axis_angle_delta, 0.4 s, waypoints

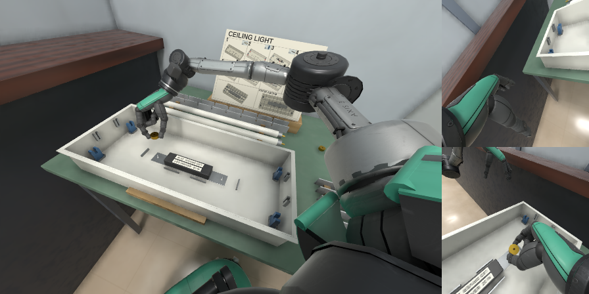R 538 -74 108, -41 14 -90, 36 93 -1, 11, tips 17 29 125, 15 64 125, 6 44 65, -10 42 58, -22 41 53. L 461 285 141, 0 0 -100, -100 0 0, 96, tips 15 12 123, 21 -106 124, 4 -106 125, -13 -107 122, -28 -104 102. Base. Head -32 37. Camera 152 -45 426, 56 -42 -72, -52 -85 10

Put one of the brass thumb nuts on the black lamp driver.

right position: 0.0 0.9 -5.2; rotation: 0.38 -0.17 0.91 1.1; gripper: 0.0; thumb: 0.1 0.5 -0.1; index: 0.1 -0.4 -0.1; middle: 0.0 0.0 0.1; ring: 0.0 0.0 0.0; little: 0.0 0.0 0.0
left position: 0.0 0.0 0.0
base: 0.0 0.0 0.0
head: 0.1 0.1
